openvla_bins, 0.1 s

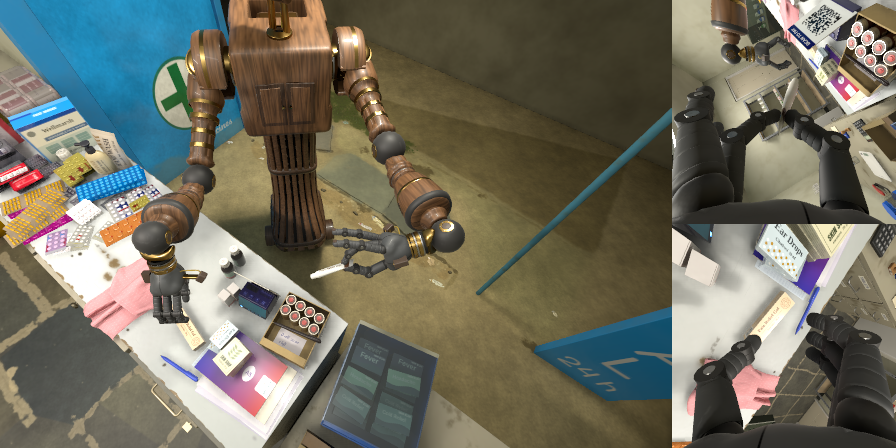R -416 224 807, -2 83 56, 6 56 -83, 52, tips 0 -36 145, 23 34 146, 0 34 146, -23 34 146. L 31 95 715, -95 29 13, 32 80 51, 2, tips 0 9 144, 23 -82 144, 0 -10 145, -23 -82 144. Camera 978, 5 -52 -85

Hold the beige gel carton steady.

125 134 130 133 148 146 106 128 128 128 128 128 128 128 128 128 128 128 128 133 127 126 127 125 128 0 128 128 128 128 128 128 128 128 128 128 128 128
